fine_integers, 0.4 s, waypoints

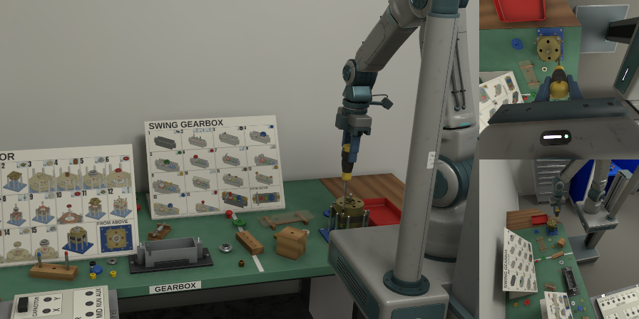R 413 77 269, -1 5 -100, -100 -7 1, 31. Base. Camera -1018 715 846, 91 -21 -36, -22 -97 2
41321,7652,26922,-22743,21307,646,3112,0,0,0

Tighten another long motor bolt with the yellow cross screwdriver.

41161,7710,27259,-15036,27189,532,2191,4,0,4
